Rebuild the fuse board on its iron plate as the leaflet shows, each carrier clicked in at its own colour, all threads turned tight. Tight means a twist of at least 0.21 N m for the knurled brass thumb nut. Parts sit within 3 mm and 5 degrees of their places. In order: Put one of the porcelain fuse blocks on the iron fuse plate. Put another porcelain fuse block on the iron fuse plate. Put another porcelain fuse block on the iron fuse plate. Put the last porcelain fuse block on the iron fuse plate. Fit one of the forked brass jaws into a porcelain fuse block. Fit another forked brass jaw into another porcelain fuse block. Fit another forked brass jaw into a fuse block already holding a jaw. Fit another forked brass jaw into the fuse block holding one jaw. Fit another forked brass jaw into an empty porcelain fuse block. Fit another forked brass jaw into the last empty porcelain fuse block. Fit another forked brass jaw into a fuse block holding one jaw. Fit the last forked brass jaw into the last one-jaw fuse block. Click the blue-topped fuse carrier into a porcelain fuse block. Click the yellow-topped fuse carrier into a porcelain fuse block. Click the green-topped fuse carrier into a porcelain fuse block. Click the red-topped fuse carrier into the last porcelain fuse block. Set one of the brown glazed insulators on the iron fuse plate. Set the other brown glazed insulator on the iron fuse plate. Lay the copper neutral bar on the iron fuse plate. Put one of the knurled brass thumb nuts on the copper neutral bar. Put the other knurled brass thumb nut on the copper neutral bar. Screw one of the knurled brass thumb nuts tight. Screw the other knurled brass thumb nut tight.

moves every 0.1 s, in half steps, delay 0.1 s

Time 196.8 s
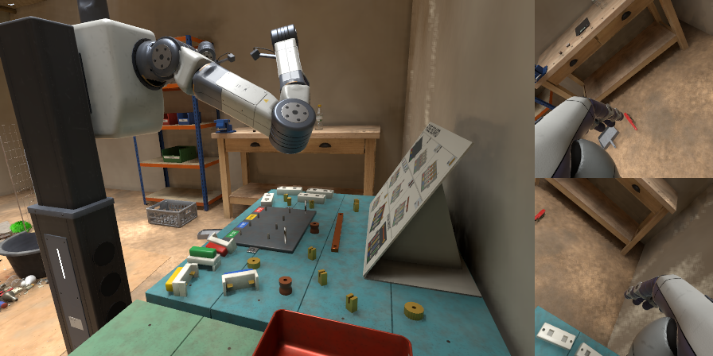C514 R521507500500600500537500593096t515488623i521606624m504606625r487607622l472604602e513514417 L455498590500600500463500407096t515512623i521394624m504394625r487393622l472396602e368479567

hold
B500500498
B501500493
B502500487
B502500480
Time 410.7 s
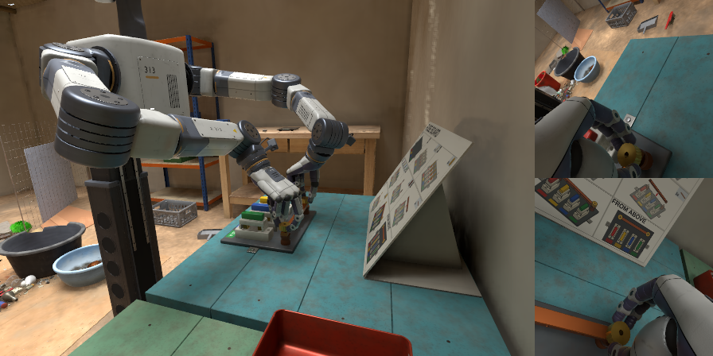C514 R507570409500600502570501429020t514529624i524564625m506564625r490543556l478542551e442508358 L526570455499600499557500418019t515470624i525436625m506435625r490457556l478458551e517492503

hold
R500498500498506502500t505518494i498490497
hold
hold
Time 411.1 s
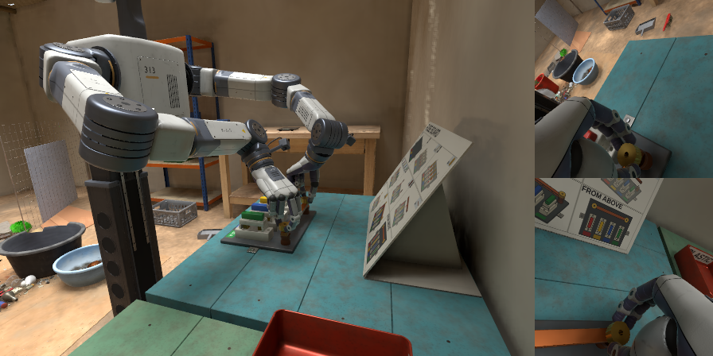C514 R507570409500600501562501422019t515530624i524564625m506564625r490543556l478542551e444509361 L526570455499600499557500418019t515470624i525437625m506435625r490457556l478458551e517492503

Rt502509498i499495499m500496499 Lt500492498i499505499m500505499
R502500500500492500500t499500500i500499500m500499500 L498500498502494498500t501500500i500500501m500501500
R502500500500462500500t500498500i500502500m500502500 L498500498502464498500t500502500i500498500m500498500
R502500500500430500500t500497500i500503500m500504500 L498500498500428500500t499504500i500496500m500496500e505512526
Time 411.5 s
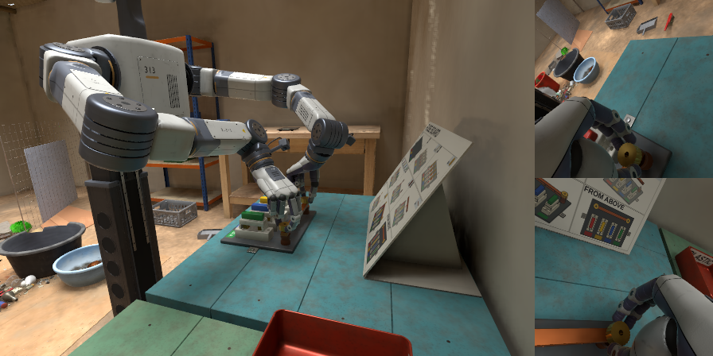C514 R507570409500600501570501429023t514528624i524565626m506565625r490543556l478542551e442508359 L526570455500600500564500423023t516472624i525434626m507434626r490457556l478458551e517492504

R500500500500408500500i500503500e448458444 L500500500500402500500t499503500i500498499
R498500498500396500500m500501500 L500500502500390500500m500498500
R498498498500400498500t500499500e446452452 L500500504500386500500
R498500498500408498500i500501500r500499502l500499501 L500500504500384500500
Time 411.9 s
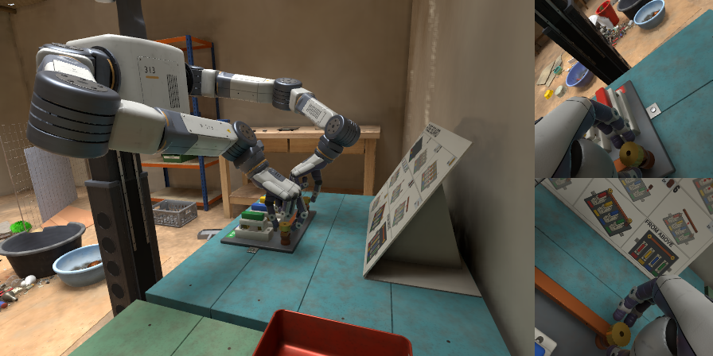C514 R507570409499600500599501488027t514526624i524568626m506568625r490543556l478542551e432500349 L526570455501600500599499486028t515475624i525432625m507431626r490457556l478458551e519495516

R500500498502418500500r500499504l500499504 L500500502500382500500i499499500r500501502l500501501e502502606
R500500498502424500500m500501500l500499503 L500500502498382500500r500502506l501502505
R500500498502432500500r500499506l501499505e510442496 L500500502498386500500r500501504l500501503e490488608
R500500498500436500500t501500500l500500503 L498500504498392500500r500503504l501501505
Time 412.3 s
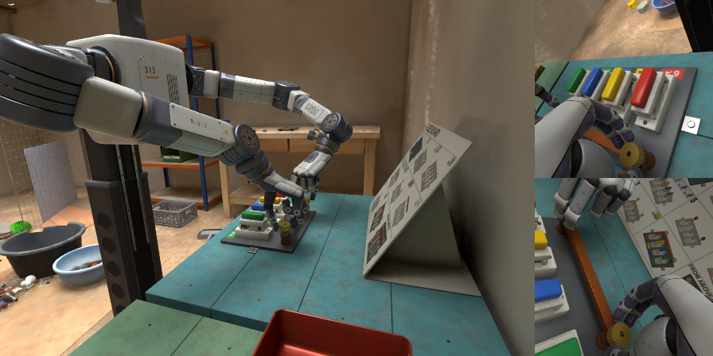C514 R507570409499600500588501547029t514525624i524569626m506569625r490541562l478540556e430489346 L526570455501600501571499571029t515475624i524431625m507431626r490459560l478460555e518494537

R502500498500442500500r500499505l500500503 L498498502498408500500r500502504l501501504
R502500498500448500500r500500502e516480507 L498498502498424500500e490472554
R502500496500448500500r500500502l500500501e500526502 L498500500498436500500l500500502
R500500498502440500500l501500501 L498500500500444500500r500499502l500500501
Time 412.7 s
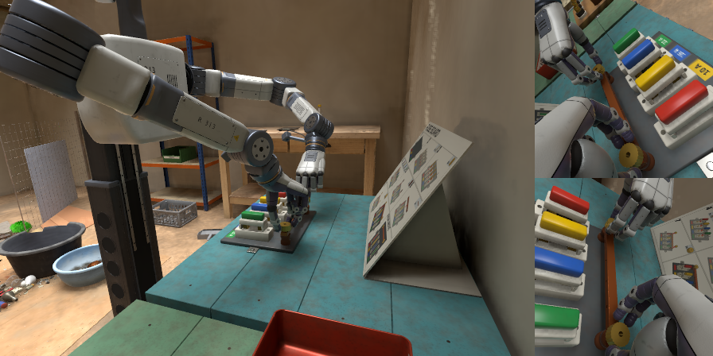C514 R507570409500600499568501573029t515525624i524569626m506569625r490540565l478540558e434485347 L526570455500600501529499596029t515475624i524431625m507431626r490461564l479461559e516489549

R500500498502432500500 L498500500500448500500
R500500502502422500500 L500500500500450500500
R500500502500410500500l500499501 L500500500498452500500
R500500502500398500500e560526548 L498500500498454500500t501500500
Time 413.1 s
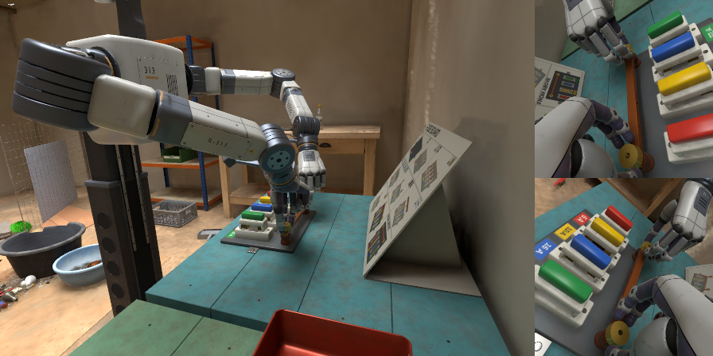C514 R507570409500600500512500599029t515525624i524569626m506569625r490540566l479539559e437495350 L526570455500600500490500600029t514475624i524431625m507431626r490460566l479461559e516482550

R500500500500392500500 L498500500500454500500
R500502502500386500500e583506573 L500500500500450500500
R500502502498382500500 L502500500500446500500
R502500500498382500500e579490585 L502500500500442500500
